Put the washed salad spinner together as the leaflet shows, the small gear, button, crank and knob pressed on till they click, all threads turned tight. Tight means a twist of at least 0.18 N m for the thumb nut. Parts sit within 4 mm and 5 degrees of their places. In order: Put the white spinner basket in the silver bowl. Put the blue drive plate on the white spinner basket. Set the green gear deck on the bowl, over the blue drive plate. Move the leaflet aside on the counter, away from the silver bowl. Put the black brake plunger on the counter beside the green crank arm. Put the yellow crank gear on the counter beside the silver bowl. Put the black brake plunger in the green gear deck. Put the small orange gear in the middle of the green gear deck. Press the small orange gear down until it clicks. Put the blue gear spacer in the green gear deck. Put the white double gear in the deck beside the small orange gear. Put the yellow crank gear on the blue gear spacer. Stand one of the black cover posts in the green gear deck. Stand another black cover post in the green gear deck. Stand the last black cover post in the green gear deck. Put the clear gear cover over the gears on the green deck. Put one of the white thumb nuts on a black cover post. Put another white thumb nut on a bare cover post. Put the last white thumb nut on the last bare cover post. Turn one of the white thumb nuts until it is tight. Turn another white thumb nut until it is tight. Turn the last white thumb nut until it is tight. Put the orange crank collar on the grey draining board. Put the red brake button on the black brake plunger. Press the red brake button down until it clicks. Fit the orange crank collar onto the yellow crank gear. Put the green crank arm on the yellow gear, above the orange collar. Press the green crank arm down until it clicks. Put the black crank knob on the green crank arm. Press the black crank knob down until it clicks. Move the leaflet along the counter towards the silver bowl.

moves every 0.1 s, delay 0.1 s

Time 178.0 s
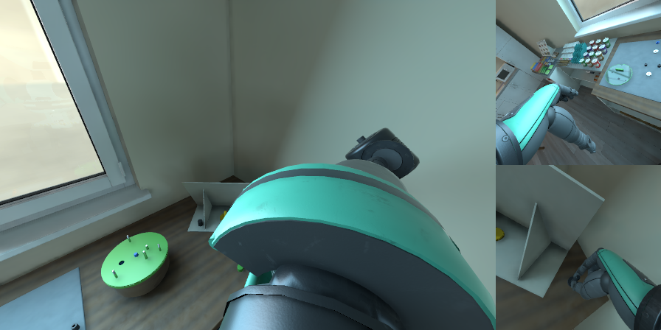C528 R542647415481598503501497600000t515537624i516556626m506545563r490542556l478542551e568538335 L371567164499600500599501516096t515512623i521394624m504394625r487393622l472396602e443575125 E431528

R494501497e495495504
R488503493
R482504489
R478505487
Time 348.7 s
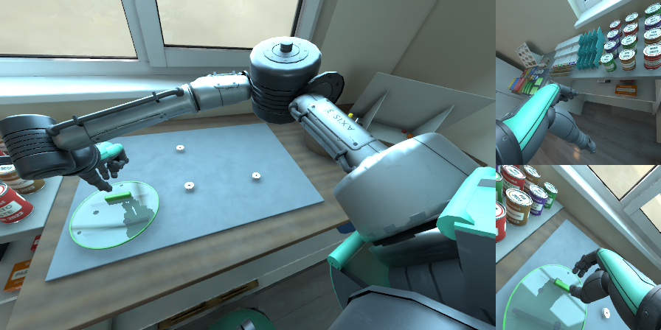C544 R426588320498600504466495594023t515528625i524565626m507566625r490540566l479539559e515522322 L368557233499600500590501457096t515512623i521394624m504394625r487393622l472396602e402572166 E465535

R503521497500499503500
R503524497e502508502
R502523498500500502500
R501518499
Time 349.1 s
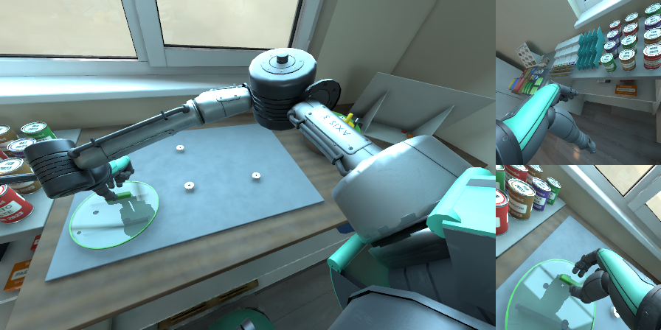C544 R427597319495600504465494594023t515528625i524565626m507566625r490540566l479539559e516525323 L368557233499600500590501457096t515512623i521394624m504394625r487393622l472396602e402572166 E465535

R500512499
R500507500
R500503500
Rt501500500
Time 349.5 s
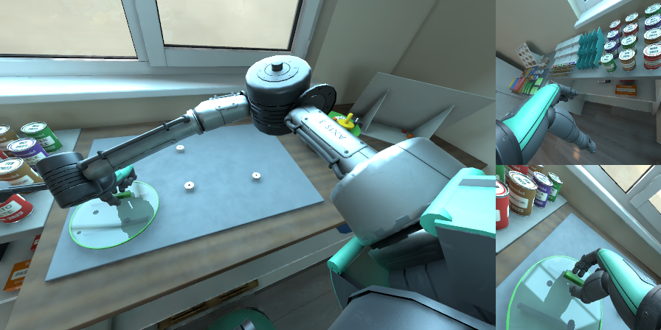C544 R427601319494600504466494594023t514528625i524565626m507566625r490540566l479539559e515528323 L368557233499600500590501457096t515512623i521394624m504394625r487393622l472396602e402572167 E465535

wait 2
R501501501
R501499501t501503500i500496500m500497500
Rt501505500i500494500m500495500
R500498500i500494500
Rt500505500i500494500m500495500
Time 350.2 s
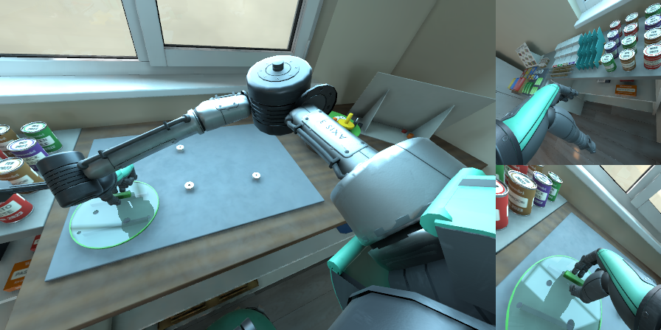C544 R427601319494600504466494594017t515530624i524562626m507563625r490540566l479539559e515528323 L368557233500600500590501457096t515512623i521394624m504394625r487393622l472396602e402572166 E465535

Rt499504500i500499500m500495500
Rt499504500m500495500
Rt500501499i499497499m500499499
Rt501509497i499493498m499496498r500500499
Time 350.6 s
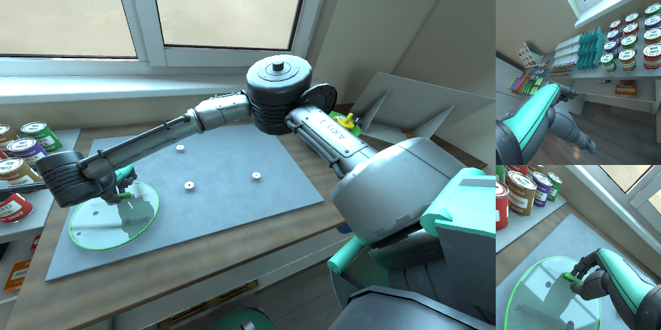C544 R427600319494600504466494594010t515534625i524559626m507558626r490540566l479539559e515528323 L368557233499600500590501457096t515512623i521394624m504394625r487393622l472396602e402572166 E465535

Rt502518494i498489497m499492496r500500497l500500498
Rt503524491i498488496m499490495
Rr500500497l501500497
R500497500i497488495m499489495r500500497
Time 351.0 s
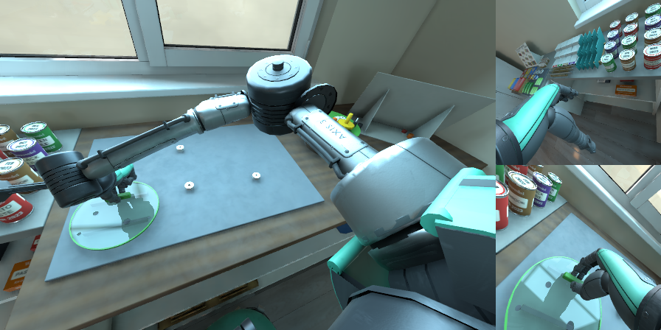C544 R427600319494600504466494594007t515536624i524557626m506558625r490540564l479539558e515528323 L368557233499600500590501457096t515512623i521394624m504394625r487393622l472396602e402572166 E465535

R500493500r500500497l501501497
R501488500r500500497
R501485500
R500483500m500491496r500500497l500500498
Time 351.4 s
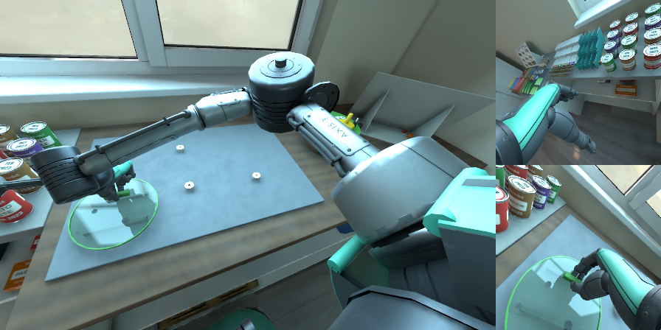C544 R427597319494600504466494594007t515535624i523557625m506557625r491540560l480540554e516527323 L368557233499600500590501457096t515512623i521394624m504394625r487393622l472396602e402572166 E465535

R500483500
R500488500e500492499
Rr499501498l500501499
hold
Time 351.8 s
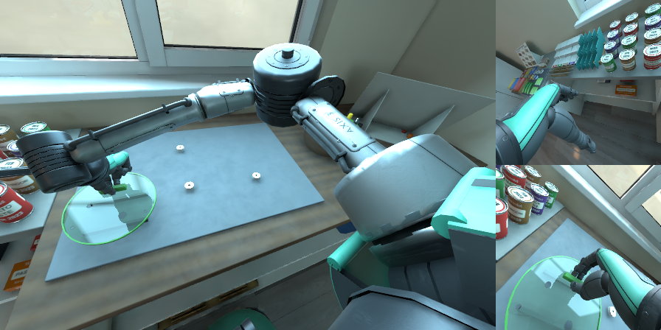C544 R427592319494600505466494594007t515535624i523557625m507557625r491540558l479540553e517524323 L368557233499600500590501457096t515512623i521394624m504394625r487393622l472396602e402572166 E465535

hold
R505493503t502524491r500501499l500501499
R511488506
R521485512
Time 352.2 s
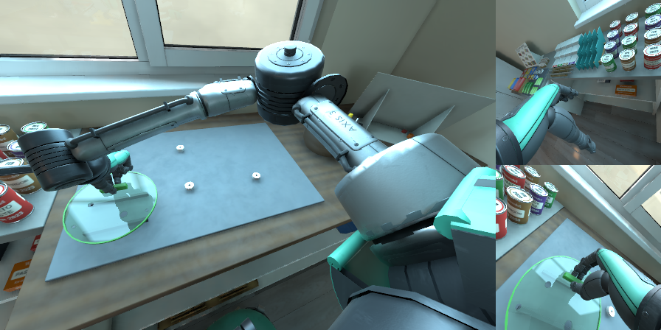C544 R428590320494600505466494594007t515535624i523556625m507557625r490541557l478541552e518523324 L368557233500600500590501457096t515512623i521394624m504394625r487393622l472396602e402572166 E465535

R529486517r500502499
R538486522499500499500e542490511
R543487525e547489509
R547487528e553494507
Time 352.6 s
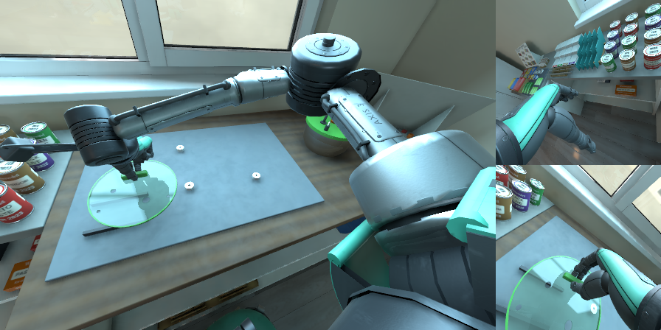C544 R441585327495600504466494594007t515535625i523556625m507557625r490543556l478541551e530520327 L368557233500600500590501457096t515512623i521394624m504394625r487393622l472396602e402572166 E465535

R548487528e556498504
R548487528499500500500e555498499
R548488528e555501495
R548488529499500499500e554501491
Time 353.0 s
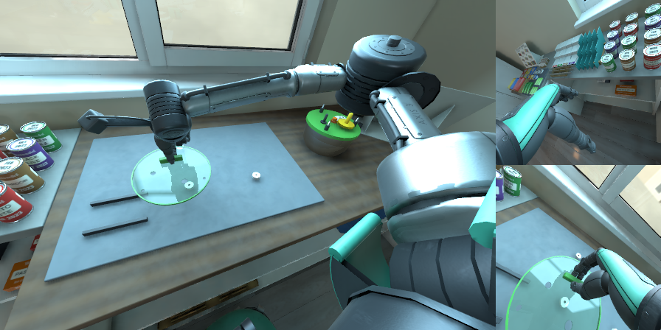C544 R461579339494600504466495594007t515535625i523556625m507557625r490543556l478541551e553518329 L368557233500600500590501457096t515512623i521394624m504394625r487393622l472396602e402572166 E465535

R548488528499500499500
R547488528
R547488528499500500500
R548488528499500499500
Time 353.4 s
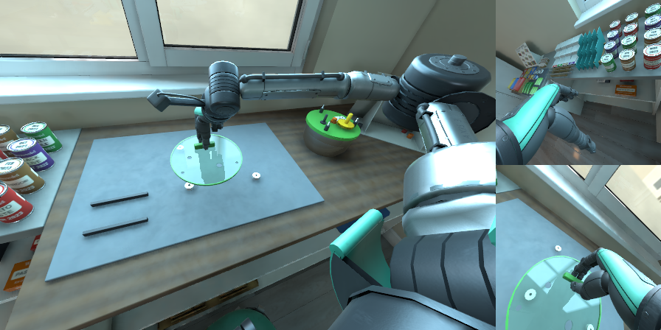C544 R480575352495600503465495594007t515535625i523556625m507557625r490543556l478541551e575520324 L368557233500600500590501457096t515512623i521394624m504394625r487393622l472396602e402572166 E465535

R548488528499500499500
R548488529
R548488529499500500500
R547487529
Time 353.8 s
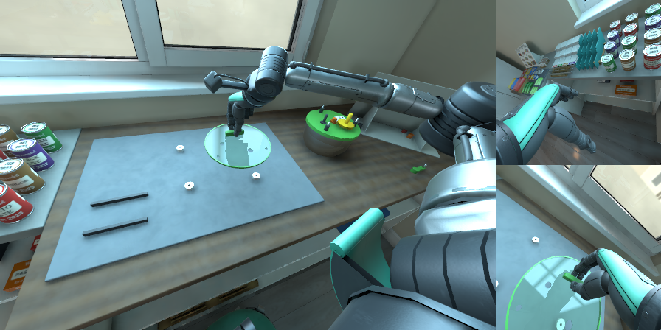C544 R500570364496600502465497594007t515535625i523556625m507557625r490543556l478541551e592525315 L368557233500600500590501457096t515512623i521394624m504394625r487393622l472396602e402572166 E465535

R547487528499500499500
R548488528
R548488529499500499500
R548488529
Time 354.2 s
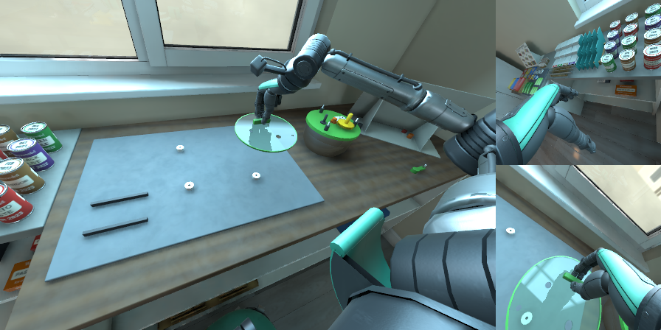C544 R520565376496600501465498594007t515535625i523556625m507557625r490543556l478541551e602530307 L368557233500600500590501457096t515512623i521394624m504394625r487393622l472396602e402572166 E465535

R547488529
R547488528499501500500t503524490i499489496
R547488528
R548488528499500499500
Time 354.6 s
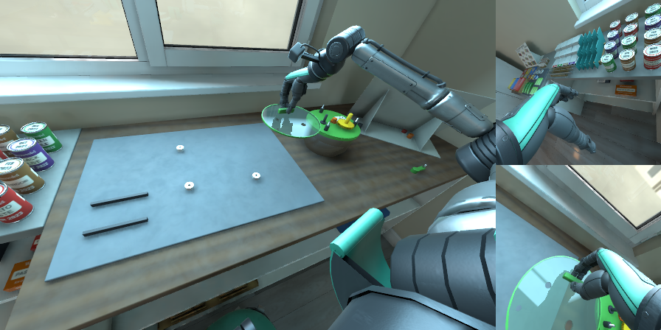C544 R540560388496600499466499594007t515535625i524556625m507557625r490543556l478541551e605531303 L368557233499600500590501457096t515512623i521394624m504394625r487393622l472396602e402572166 E465535

R548488529
R547487529
R547488528
R548489528
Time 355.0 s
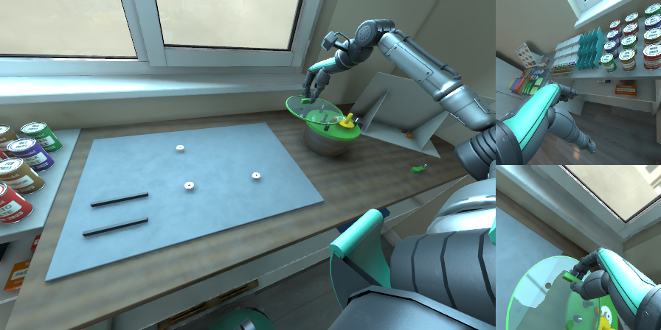C544 R559555400497600498465500594007t515535624i525556625m507557625r490543556l478541551e605530304 L368557233499600500590501457096t515512623i521394624m504394625r487393622l472396602e402572166 E465535

R548490528500500500500
R547493528e484486516 Le500500499
R544498526500500499500
R537502522
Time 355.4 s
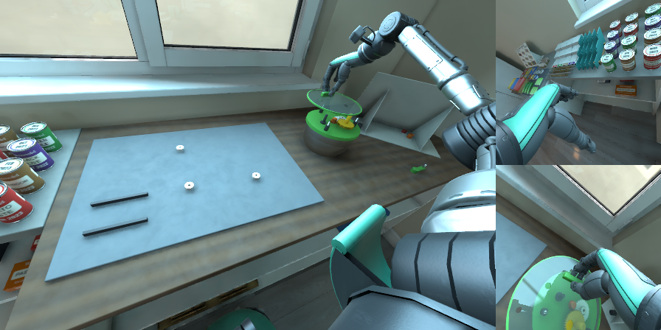C544 R579552411496600498465501594007t515535624i525556625m507557625r490543556l478541551e600527309 L368557233499600500590501457096t515512623i521394624m504394625r487393622l472396602e402572166 E465535

R528510516
R517512511
R509512506
R503508502
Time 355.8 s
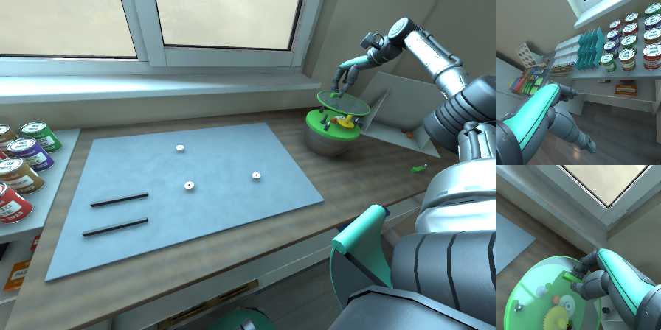C544 R589556418497600498465501594007t515535624i525556625m507557625r490543556l478541551e592523315 L368557233499600500590501457096t515512623i521394624m504394625r487393622l472396602e402572166 E465535

hold
hold
hold
hold
R500503499
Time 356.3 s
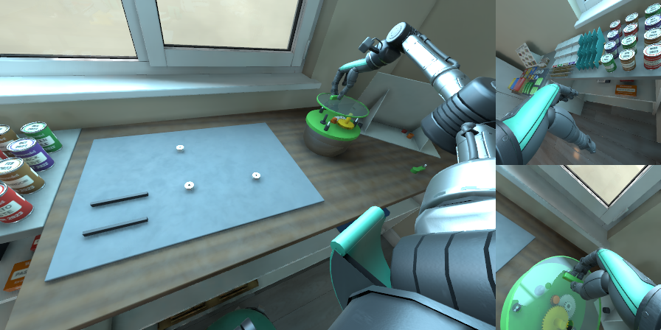C544 R590558418497600498465501594007t515535624i525556625m507557625r490543556l478541551e592524315 L368557233499600500590501457096t515512623i521394624m504394625r487393622l472396602e402572166 E465535

R499506498499500499500
R498508498
R498507498500500499500t504524490
R499506499
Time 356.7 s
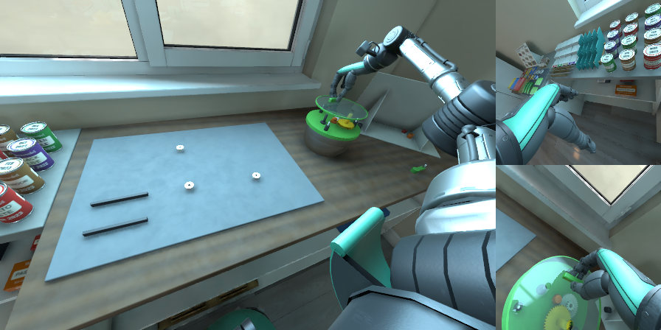C544 R589561417498600497465502594007t515535624i525556625m507557625r490543556l478541551e593525315 L368557233499600500590501457096t515512623i521394624m504394625r487393622l472396602e402572166 E465535

R500504500
R501503500
R501502500
R500503499
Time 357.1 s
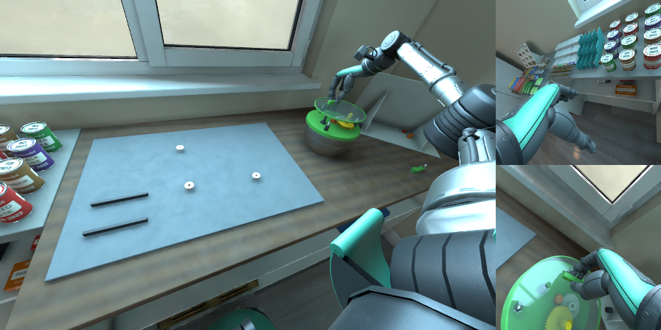C544 R589563418498600498465501594007t516535624i525556626m507557625r490543556l478541551e594526314 L368557233499600500590501457096t515512623i521394624m504394625r487393622l472396602e402572166 E465535

R500503499
hold
R500500500
hold
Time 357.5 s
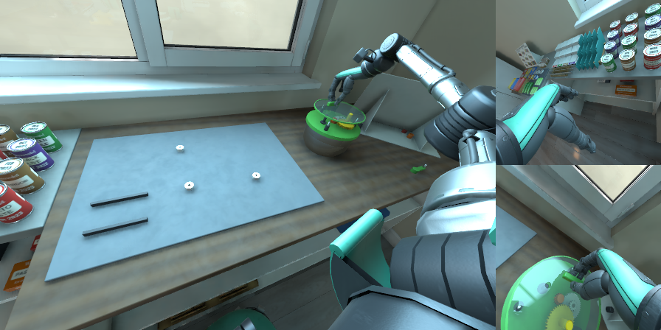C544 R589564417498600498465501594007t516535624i525556626m507557625r490543556l478541551e594526314 L368557233499600500590501457096t515512623i521394624m504394625r487393622l472396602e402572166 E465535

hold
R500502500
R500505500500501500500
R501506500500502500500
R501506500
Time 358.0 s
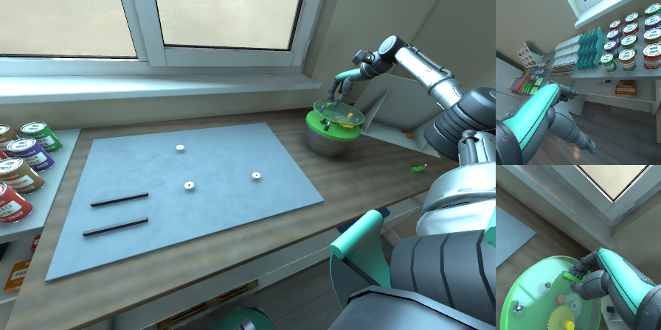C544 R589565418498600498466501594007t516535624i525556626m507557625r490543556l478541551e595527314 L368557233499600500590501457096t515512623i521394624m504394625r487393622l472396602e402572166 E465535

R500504500
R500503500
R500502500
R500503499
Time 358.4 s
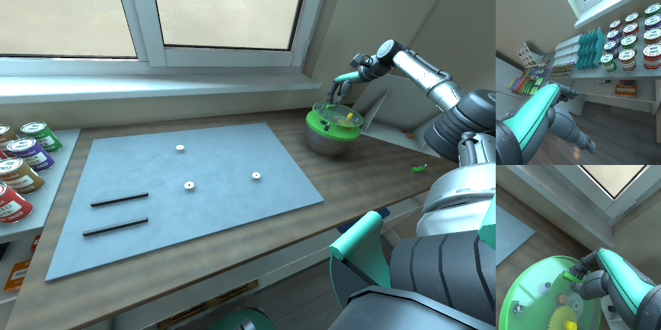C544 R589567418498600498467501594007t516535624i525556626m507557625r490543556l478541551e595527313 L368557233499600500590501457096t515512623i521394624m504394625r487393622l472396602e402572166 E465535

R500503499
R500502499
R500501500
hold
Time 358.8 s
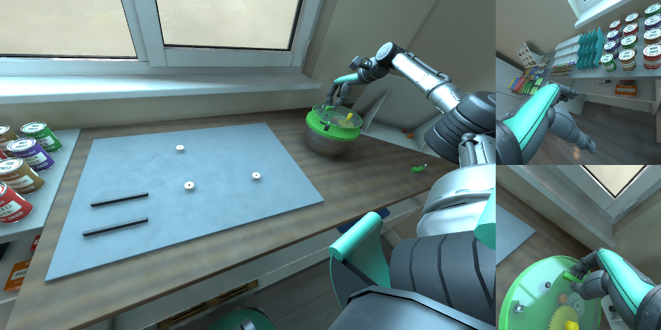C544 R589569418498600498467501594007t516535624i525557626m507557625r490543556l478541551e595528313 L368557233499600500590501457096t515512623i521394624m504394625r487393622l472396602e402572166 E465535

hold
hold
R500502499
R500504499
R500506500
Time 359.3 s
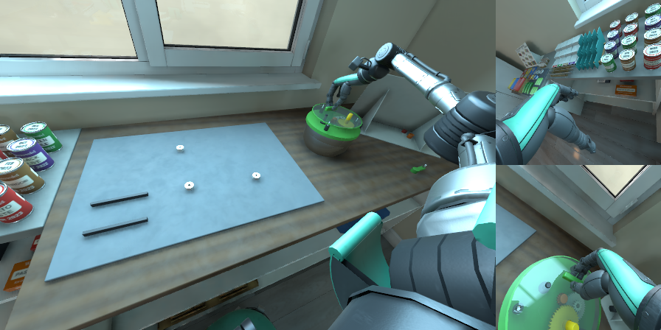C544 R589569418498600498467501594007t516535624i525557626m507557625r490543556l478541551e595528313 L368557233499600500590501457096t515512623i521394624m504394625r487393622l472396602e402572166 E465535

R500505500
R500503500
hold
hold
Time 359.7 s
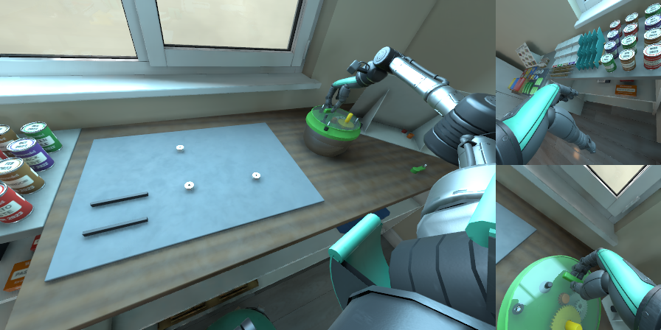C544 R589571418498600498467501594007t516536624i525557626m507557625r490543556l478541551e595528313 L368557233499600500590501457096t515512623i521394624m504394625r487393622l472396602e402572166 E465535

Rt502512496i498494498m499495498
Rt500500501i500499500m500499500
Rt500499500i500501500m500501500
Rt500499500i500502500m500502500
Rt500499499i500503500m500503500
Rt500498500i500503500m500503500
Rt500495500i500506500m500505500r500498504l500500502
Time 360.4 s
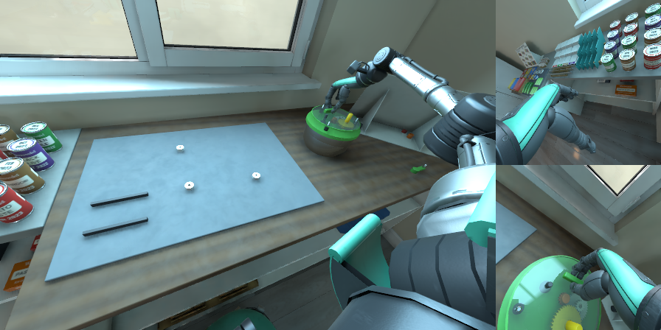C544 R589571418498600498467501594012t515533625i525559626m507560625r490543556l478541551e595528313 L368557233499600500590501457096t515512623i521394624m504394625r487393622l472396602e402572166 E465535

Rt500496500i499505500r500499504l500499503
Rr500498507l501498506
hold
Rt500501500r500500504l500500503
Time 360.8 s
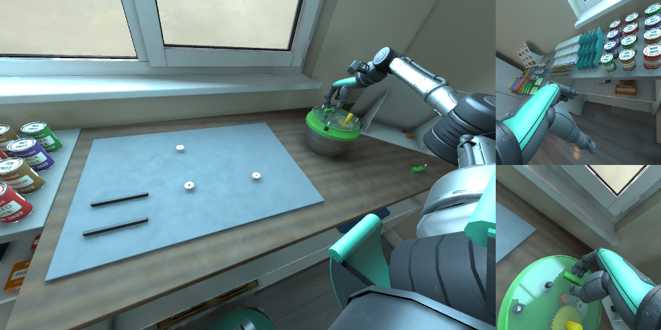C544 R589571418498600498467501594021t515529625i524565626m507564625r490541561l479540555e595528313 L368557233499600500590501457096t515512623i521394624m504394625r487393622l472396602e402572166 E465535

Rr500500502l500500502
Rm499500500r500500502l500500502
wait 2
R500491500t500495500i500504500m500505500r500499501
R499482499t500491500i500509500m500509500
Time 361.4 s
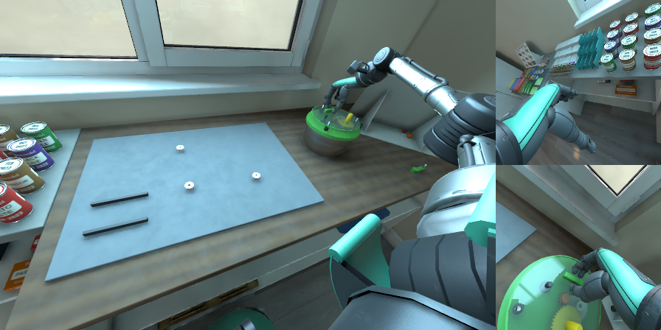C544 R589571418498600498467501594020t515530625i524565626m506564625r490541565l479540559e595528313 L368557233499600500590501457096t515512623i521394624m504394625r487393622l472396602e402572166 E465535

R495477495501500500500
R489478490501498500500
R482484483501496500500
R474493476500494500500
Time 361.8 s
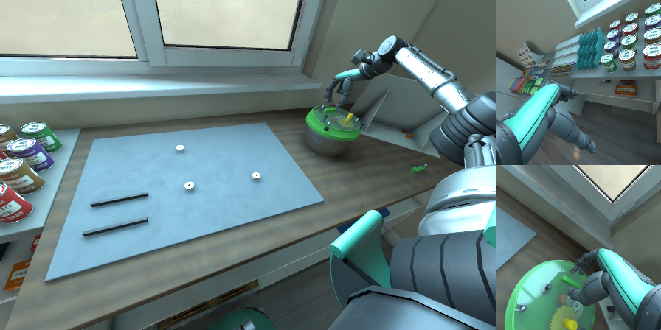C544 R587563416498600499466500594037t515521625i524573626m506573625r490540566l479540559e597527311 L368557233499600500590501457096t515512623i521394624m504394625r487393622l472396602e402572166 E465535

R467502469500492500500
R463508465500489500500
R461513463500487501500
R460516462500486501500e513513481
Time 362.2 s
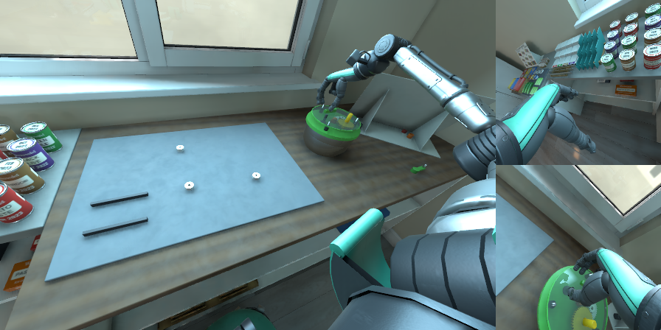C544 R575563404499600500456500590038t515521625i524574626m506573625r490540566l479540559e606531303 L368557233499600500590501457096t515512623i521394624m504394625r487393622l472396602e402572166 E465535

R460518463500485501500e511514483 Le499502501
R461518463500485501500
R461517464500484501500
R461519462500484501500
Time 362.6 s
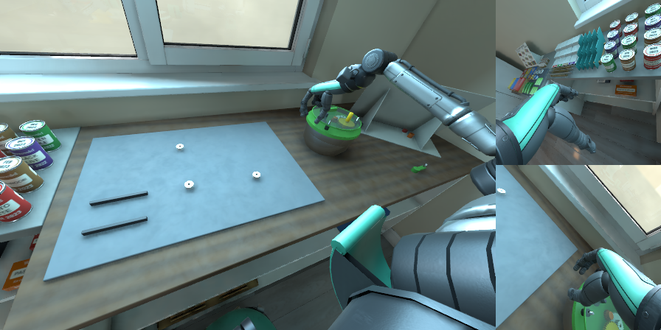C544 R559569388499600501439498579038t515521625i524574626m506573625r490540566l479540559e611536295 L368556233499600500590501457096t515512623i521394624m504394625r487393622l472396602e402571166 E465535

R461518463500484502500
R461518464500485502500e502506493
R461519464500485501500e502506495
R461517464501486501500
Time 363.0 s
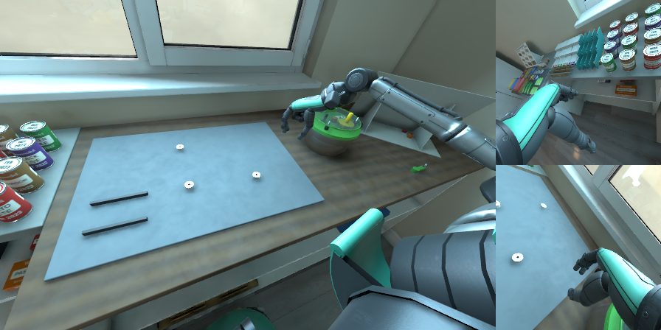C544 R543577373498600501423497563038t515521625i524574626m506573625r490540566l479540559e613538291 L368557233500600500590501457096t515512623i521394624m504394625r487393622l472396602e402572166 E465535

R463519464500488501500
R465518466500490501500
R470517471500492501500
R475515477500494501500
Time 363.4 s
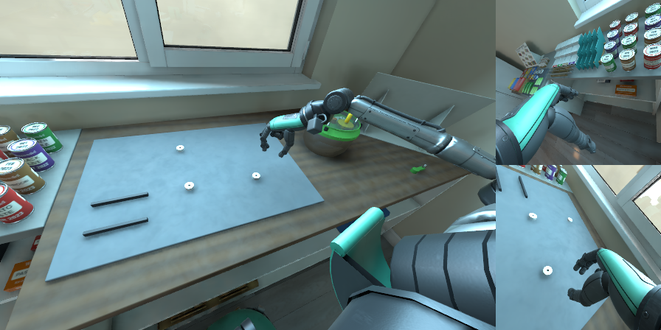C544 R527585359497600502413496549038t515521625i524574626m506573625r490540566l479540559e613539291 L368557233499600500590501457096t515512623i521394624m504394625r487393622l472396602e402572166 E465535

R482514483500496501500
R489512489
R495507495
hold
